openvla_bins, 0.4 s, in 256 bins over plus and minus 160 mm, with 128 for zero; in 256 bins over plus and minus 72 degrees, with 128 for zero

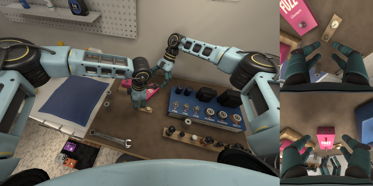R 103 -72 616, -33 76 56, 70 59 -40, 78, tips 19 -47 131, 19 47 131, -19 47 131, -19 -47 131. L -15 49 540, -8 58 81, 25 80 -54, 29, tips 19 23 131, 19 -23 131, -19 -23 131, -19 23 131. Base. Camera 551, 0 -56 -83

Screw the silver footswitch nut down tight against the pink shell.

128 128 128 128 128 128 178 128 128 128 128 128 128 128 128 128 128 128 128 126 146 151 128 128 128 67 128 128 128 128 128 128 128 128 128 128 128 128 128 128 128
